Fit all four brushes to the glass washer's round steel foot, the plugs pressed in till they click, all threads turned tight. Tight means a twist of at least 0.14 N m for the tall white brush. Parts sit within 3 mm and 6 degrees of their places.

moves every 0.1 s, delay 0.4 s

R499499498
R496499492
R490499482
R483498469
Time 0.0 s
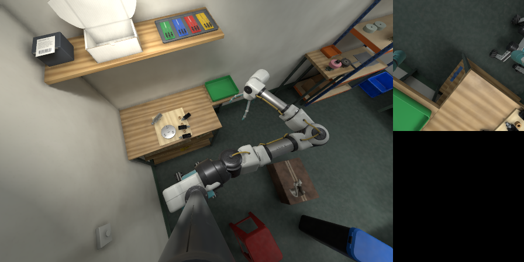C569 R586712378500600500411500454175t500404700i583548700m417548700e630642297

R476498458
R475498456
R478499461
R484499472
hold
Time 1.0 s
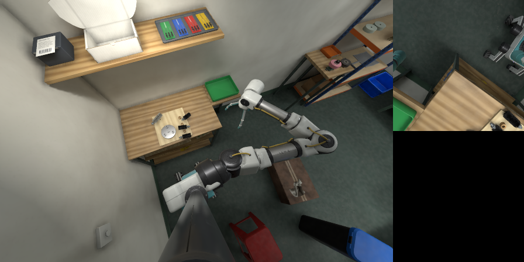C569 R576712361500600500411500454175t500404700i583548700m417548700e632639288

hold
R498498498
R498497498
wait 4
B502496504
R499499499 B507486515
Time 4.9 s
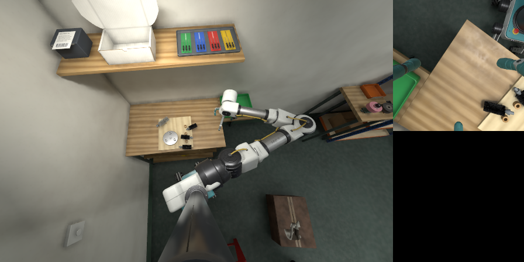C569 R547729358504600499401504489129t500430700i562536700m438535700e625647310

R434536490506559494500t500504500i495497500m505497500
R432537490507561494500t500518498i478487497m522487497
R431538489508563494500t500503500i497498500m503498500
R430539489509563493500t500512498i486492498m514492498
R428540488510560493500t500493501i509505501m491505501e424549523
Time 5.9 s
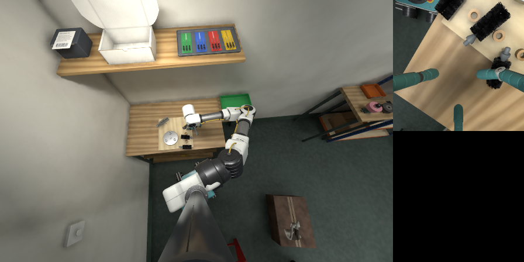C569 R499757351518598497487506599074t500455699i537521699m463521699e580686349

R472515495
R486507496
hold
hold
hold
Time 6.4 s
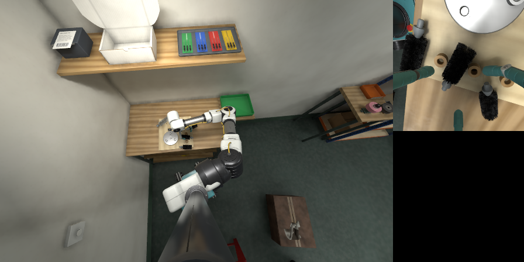C569 R476771348520598496515500599085t500451700i542524700m458524700e554696353

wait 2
R499507500500498500500t500505500i496498500m504498500
R499516501500497499500
R499525501t500505500i496498500m504498500
R499529500500497499500t500505500i496497500m504498500
R499528499t500504499i495497499m505497499
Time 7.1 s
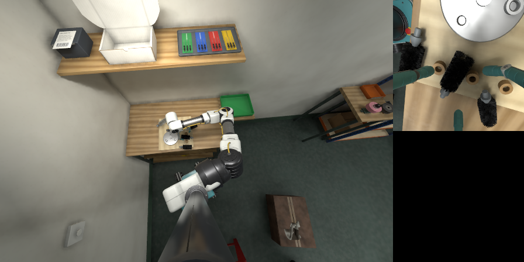C569 R474772348520598497516500599085t500451700i542524700m458524700e551697353

R499526499t500508498i490494498m511494498
R499520499t500502500i498499500m501499500
R500515499t500498501i502502501
R500509499
hold
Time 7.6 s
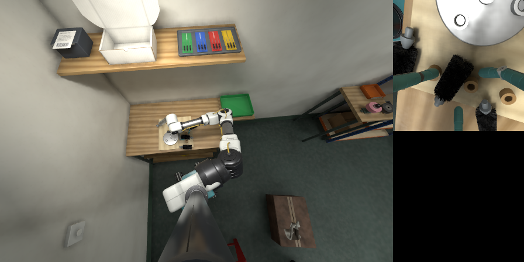C569 R474781348521598497512500599069t500459699i536520699m464521699e550700351

Ri501500500
Rt500503500i498498500m502499500
Rt500505500i496497500m504498500
Rt500505500
Rt500505500i496498500m504498500
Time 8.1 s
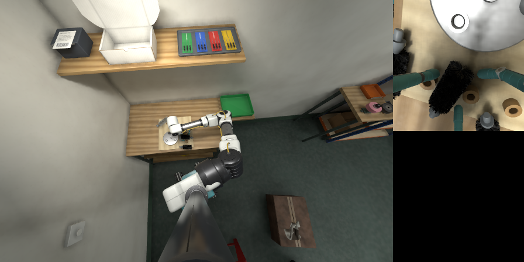C569 R474787349521598497512500599067t500460700i534520699m466520699e549703350

Rt500505500i496498500m504498500
Rt500502500i498499500m501499500
Rt500506499i493496499m507496499
Rt500510497i487492497m513492497
Rt500513497i485491496m515491496
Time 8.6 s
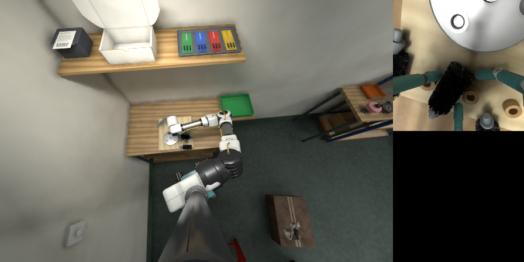C569 R474787349521598497512500599057t500466700i531517699m469518699e549703350

R499496499t500510497i492493497m509492497
R499492499t500506498i500496499m502494499
R499487499t500504499i504497500m498495500
R500483499t500507499i503496500m499494500e502491505
R500479499t500512498i496493499m505491498
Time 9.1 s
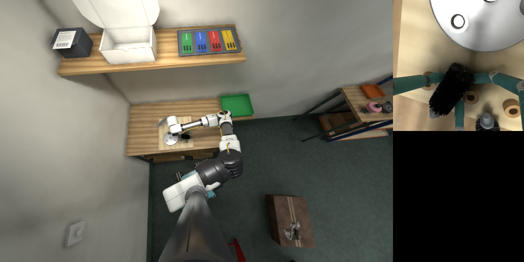C569 R474787349521598497512500599044t500469699i522515698m477516698e549703350

R500476498t500514497i494492498m507490497
R500474498m507489497
R499474498500500499500t500512497
R499476498m505489498
R500480498
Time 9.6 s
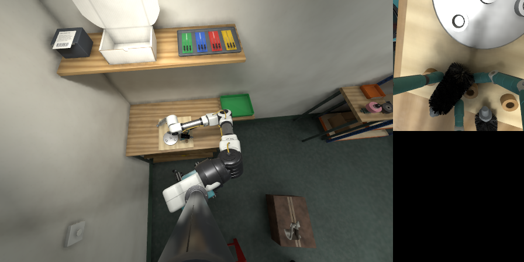C569 R474783349521598498512500599044t500469699i523514698m476515698e549701351

R499485499i497492499
R500491499
hold
Ri498493499m505489498
hold
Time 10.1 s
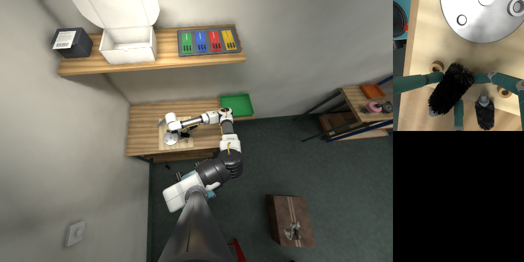C569 R474774349521598498512500599043t500468699i522513698m476514698e550698353

hold
hold
Ri499492499m504489498
hold
hold
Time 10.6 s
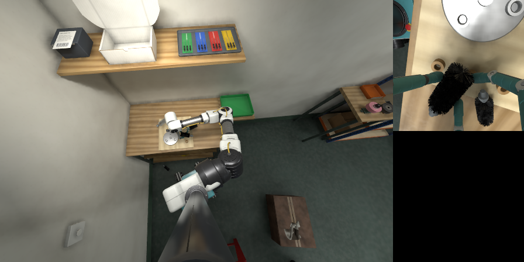C569 R474772349522598497512500599043t500468699i522513698m477514698e550697353

hold
hold
hold
R498498500493494505500
R496496502484487510500
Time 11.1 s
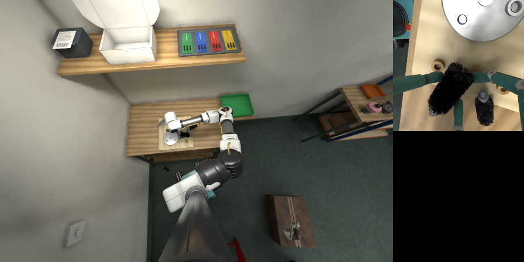C569 R474772349522598497512500599044t500468699i523512698m477513698e550697353

R488491504474478518500
R479485506468473524500
R466479506465469531500
R456474506466468536500
R447472504468469541500
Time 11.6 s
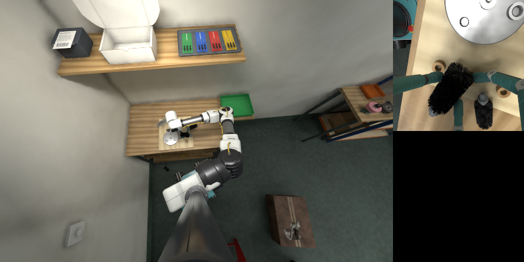C569 R473772348519598493507506600044t500468699i523512698m477513698e552697353

R443472501470471545500
R441476497472474548500
R442482492475477551500
R447491485478481553500
R454499480481485553500
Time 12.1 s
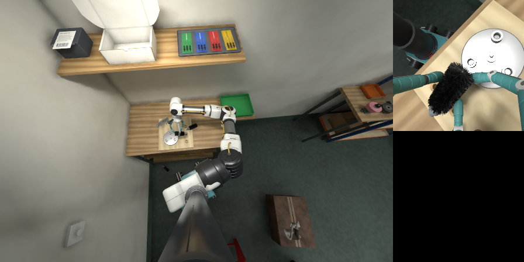C569 R459765348492588453461540583044t500468699i523512698m477513698e552695354

R466506478485490545500
R477509480489494535500e477525481
R487508485494497522500
hold
hold
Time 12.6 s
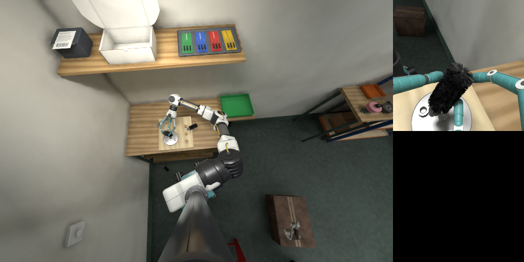C569 R436756343465552422417521552044t500468699i523512698m477513698e538705349

hold
hold
hold
hold
hold
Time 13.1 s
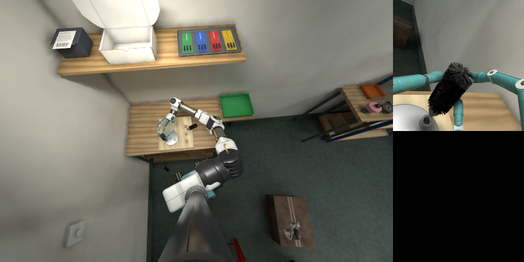C569 R430757338456531416411498546044t500468699i523512698m477513698e533712344

R501499498
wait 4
R500500499
R500502500499500500500
R501504501
R501505502
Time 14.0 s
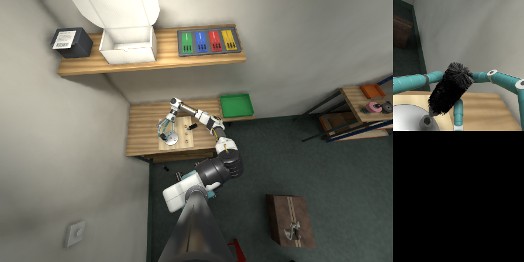C569 R430757338456531416411498546044t500468699i523512698m477513698e533712344

R501506501
R500507501
R500507499
R499507498
R498506497
R498507497
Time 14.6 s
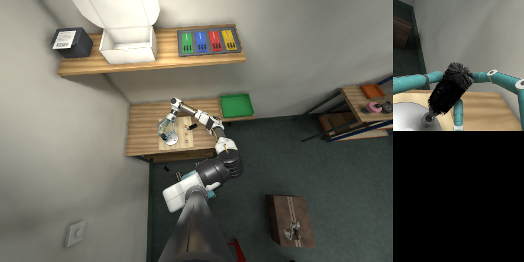C569 R431759339456530416411498546044t500468699i523512698m477513698e532712343

R498507497
R499507498
R500506498
R500506499
R500507499
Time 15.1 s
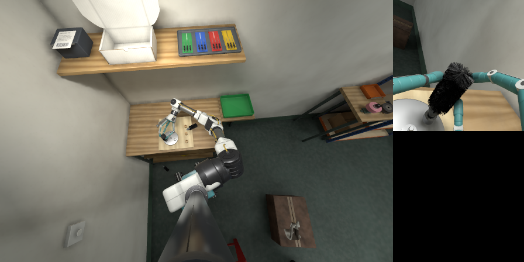C569 R430762339456530416411498546044t500468699i523512698m477513698e530713343

R500507499
R500507499
R500507498
R500507499
R500498499
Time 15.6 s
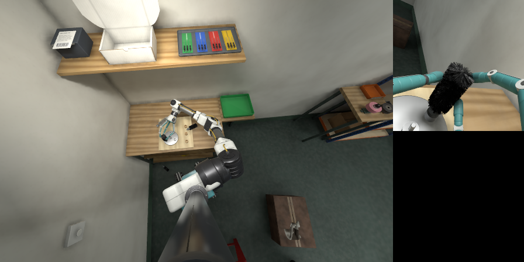C569 R430765338456530416411498546044t500468699i523512698m477513698e528713342

hold
hold
R500499498
R500499498
hold
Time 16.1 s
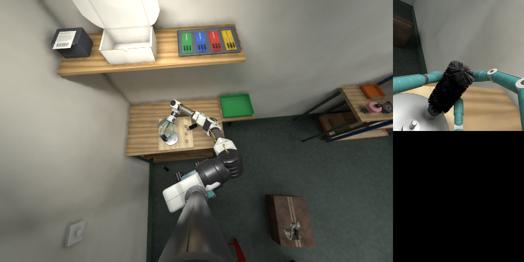C569 R430767339456530415411498546044t500467699i524511698m478513698e526713342

Rt500509498i499496499m502493498
Rt500502500i500499500m500498500
Rt500499500i501500500m499500500
Rt500499500i502501500m499501500
Rt500499500i502501500m498501500
Rt500498500i503501500m497501500
Rt500493500i508505500m490504500
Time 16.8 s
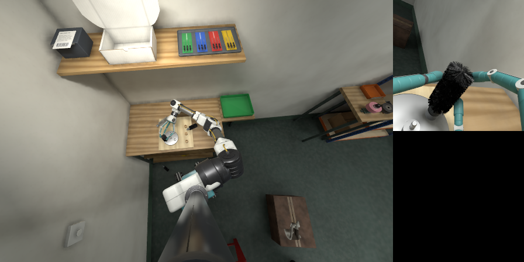C569 R430766339456530416411498546044t500467699i523512698m477513698e527714342

Rt500494500i508506501m491504501
Rt500498501
Rt500502501
R500498500501500501500t500502500i501501500m499501500
R502496502504498503500
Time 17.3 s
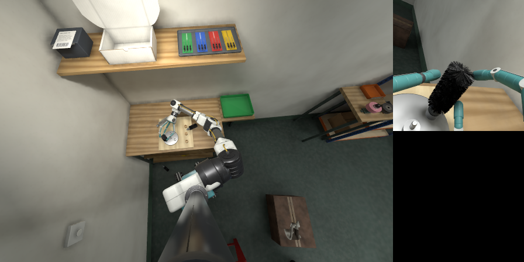C569 R430766338456530416411498546059t500460699i530516699m470517698e528714342

R503494506507497506500
R505490511512495510500i500501500
R506488515516493513500t500496500i503503500m496502500
R507485520521490517500
R507483525527487521500
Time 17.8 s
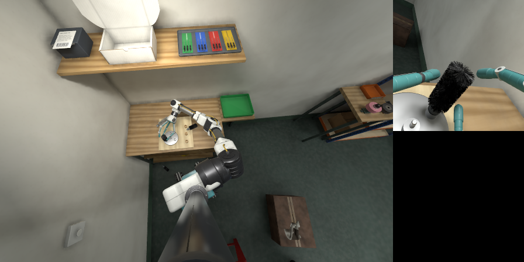C569 R431766339456531416411496545065t500461699i534519699m466519699e528714342

R505479532534481526500
R502477537540475531500i501500500e502477517
R498477539544469533500e496474517
R494479539545465532500e491473516
R490482538545461530500e485474514
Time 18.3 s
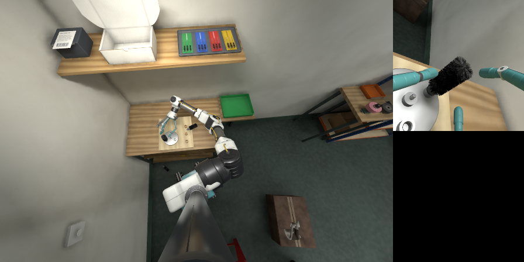C569 R433762347458543420410468530073t500457699i537522699m463521699e531711344

R487485536544458528500e481475512
R484490534543455525500e478476510
R483494531541452523500
R482499528540450519500
R482505525538448516500
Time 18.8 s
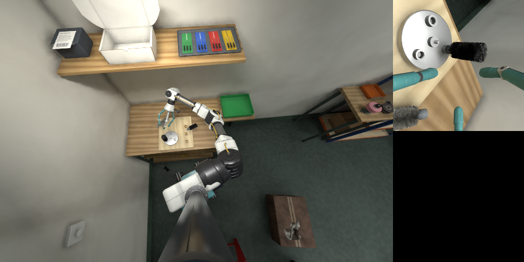C569 R432757363465569436433434466073t500457699i537522699m463521699e530702350

R483513522537446513500
R484520517535444510500
R486529513533443506500
R489533508530446503500
R492533504525454501500
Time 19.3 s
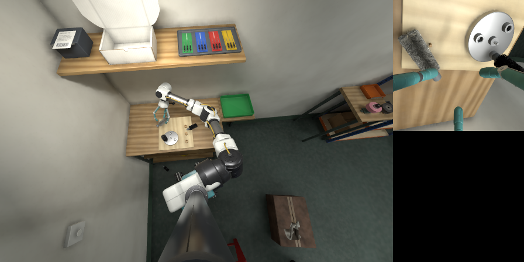C569 R427757376477589460492458410073t500457699i537522699m463521699e521694353

R495527500518466500500
R498517499511479499500
hold
hold
hold
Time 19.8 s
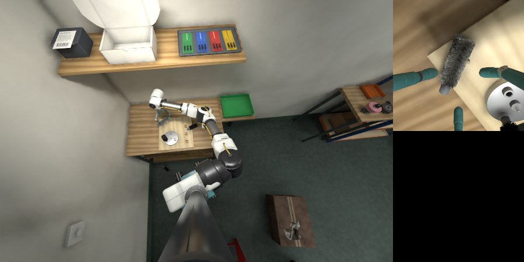C569 R424769383489599487558495419073t500457699i537522699m463521699e514693352

hold
R500507498500502501500
R501515498499503501500
R501524497499504501500
R501526498e496508495
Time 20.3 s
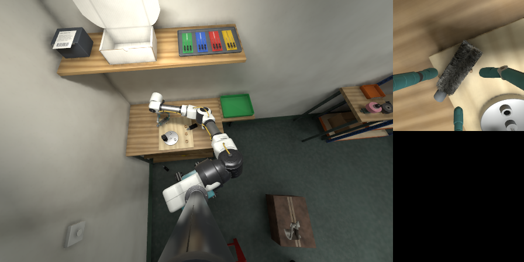C569 R424773384492599492568500427073t500457699i537522699m463521699e513694351

R500526498
R500524498
R500519498
R500514498
R500508499
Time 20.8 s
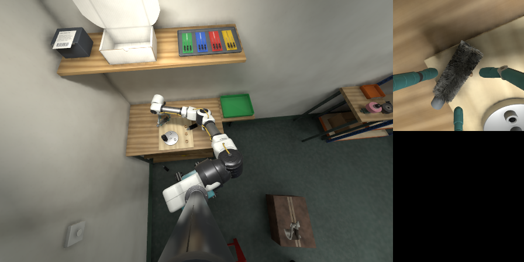C569 R424780383490599492566500425073t500457699i537522699m463521699e513696350

hold
hold
Rt500503500i498499500m502499500
Rt500508500i493496500m507496500
Rt500501500i498499500m502499500
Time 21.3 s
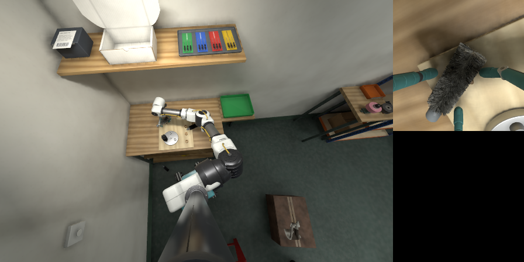C569 R424787383490599492565500424073t500457699i537522699m463521699e512699348

Rt500505499i493496499m507496499
Rt500502500i498499500m502499500
Rt500504501i496498501m504498501
Rt500504501i497498501m503499501
Rt500504499i494497499m505497499
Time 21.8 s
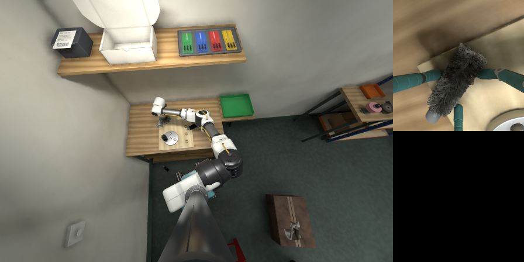C569 R424787383490599492565500424064t500461699i533519699m467519699e512699348

Rt500509498i489493497m511493497
Rt500512497i485490496m515490496
Rt500513497i488491497m512492497
R500496498i493492498m508492498
R500493499t500509498i498494499m503493499
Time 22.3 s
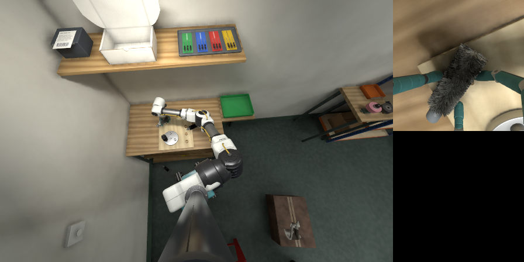C569 R424787383490599492565500424052t500466699i528517699m473516699e512699348

R500487499t500507499i501495500m499494500
R500483499t500509499i500494500m501493500
R500478498t500514498i494491498m507490498
R500475499t500516497i492490497m508488497
R499473498i493489497
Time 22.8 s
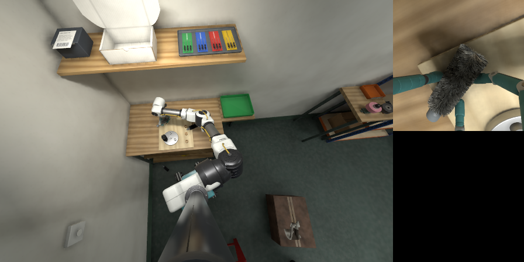C569 R424786383490599492565500424046t500467699i523515698m477516698e512699348

R499473499t500514497
R500476498i494490498m507488497
R500479499
hold
R500491499i496490498m506488497
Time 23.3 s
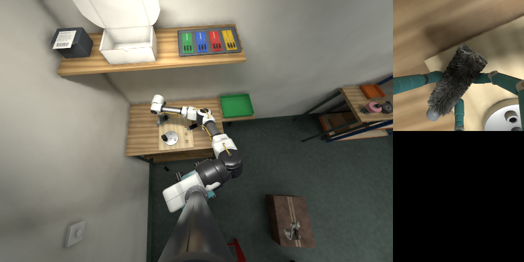C569 R424778383490599492565500424045t500467699i522514698m477515699e514696350

hold
hold
Ri497490498m505488497
hold
R500499498499502500500
